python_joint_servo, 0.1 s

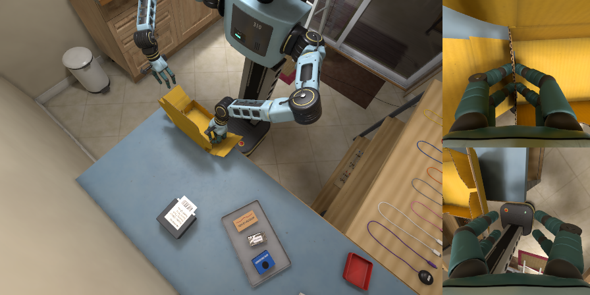R joints 97 75 -111 115 -79 64 -56, 411 -254 110, 0 33 -94, 0 -94 -33, 55, tips 18 -35 131, 19 36 131, -19 37 131, -19 -36 131. L joints 98 34 -124 111 -111 55 -9, 462 115 46, 26 -4 -97, -7 -100 2, 0, tips 19 2 130, 19 -10 130, -19 -7 129, -19 5 129. Torso joints 727. Base. Camera 779 396 963, -31 -23 -93, -66 75 3
right.servo_j([1.686, 1.312, -1.942, 2.009, -1.371, 1.117, -0.970])
right.gripper.move(0.055)
right.move_thumb(0.018, -0.035, 0.131)
right.move_index(0.019, 0.036, 0.131)
right.move_middle(-0.019, 0.037, 0.131)
right.move_ring(-0.019, -0.036, 0.131)
left.servo_j([1.714, 0.596, -2.170, 1.932, -1.946, 0.963, -0.154])
left.gripper.move(0.000)
left.move_thumb(0.019, 0.002, 0.130)
left.move_index(0.019, -0.010, 0.130)
left.move_middle(-0.019, -0.007, 0.129)
left.move_ring(-0.019, 0.005, 0.129)
torso.move(0.727)
base.move(0.000, 0.000, 0.000)

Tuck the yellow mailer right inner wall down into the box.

right.servo_j([1.620, 1.203, -1.957, 1.969, -1.408, 1.017, -0.902])
right.move_thumb(0.018, -0.036, 0.131)
right.move_index(0.019, 0.036, 0.130)
right.move_ring(-0.019, -0.035, 0.131)
left.servo_j([1.712, 0.595, -2.171, 1.929, -1.945, 0.961, -0.156])
left.move_thumb(0.018, -0.021, 0.115)
left.move_index(0.019, 0.028, 0.101)
left.move_middle(-0.019, 0.029, 0.100)
left.move_ring(-0.019, -0.031, 0.099)
